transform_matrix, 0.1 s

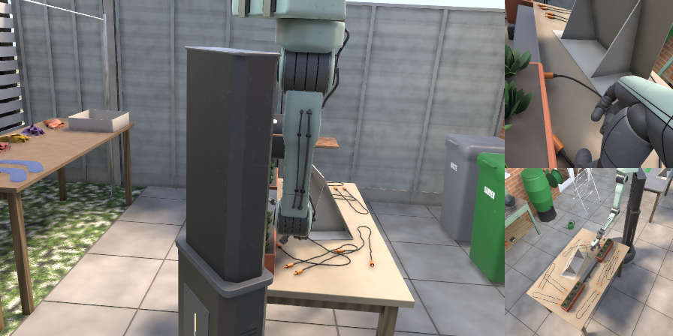R 440 442 41, -10 27 -96, 96 27 -3, 30, tips 21 22 131, 22 90 132, 8 52 90, -13 49 80. Base. Camera -527 -732 803, 52 80 -30, 84 -53 5
matrix: -0.250 0.963 -0.103 0.440 0.925 0.269 0.268 0.442 0.286 -0.028 -0.958 0.041; gripper: 0.030; thumb: 0.021 0.022 0.131; index: 0.022 0.090 0.132; middle: 0.008 0.052 0.090; ring: -0.013 0.049 0.080
base: 0.000 0.000 0.000

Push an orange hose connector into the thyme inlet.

matrix: -0.381 0.912 -0.149 0.439 0.867 0.409 0.286 0.453 0.322 -0.020 -0.946 0.039; gripper: 0.021; thumb: 0.022 0.027 0.129; index: 0.022 0.086 0.131; middle: 0.008 0.052 0.088; ring: -0.013 0.049 0.078
